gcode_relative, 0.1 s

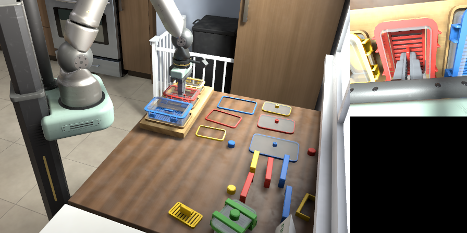R 407 -59 59, 0 -1 -100, -69 -72 0, 5. Base. Camera -36 -1087 686, 31 78 -55, 93 -37 1

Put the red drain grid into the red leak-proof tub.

G91 G1 X0.1 Y-0.2 Z-0.8 A0.0 B0.0 C0.0 S0.0
